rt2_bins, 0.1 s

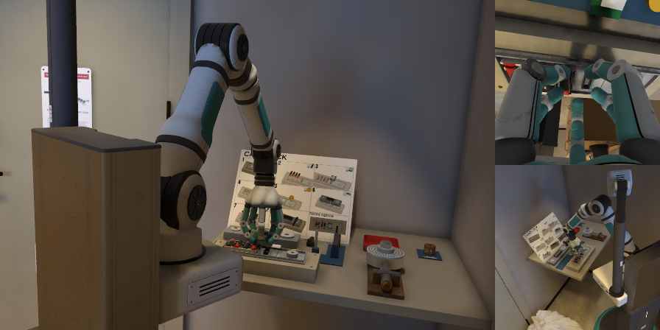R 487 149 80, -17 -17 -97, -22 -95 21, 41, tips 0 -29 147, 27 -9 146, 16 23 147, -17 23 146, -27 -9 147. Base. Camera -437 -701 528, 70 69 -19, 71 -70 5

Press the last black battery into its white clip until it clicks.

0 128 127 128 128 128 128 189 128 128 128 128 128 128 128 128 128 128 128 128 128 128 128 128 128 128
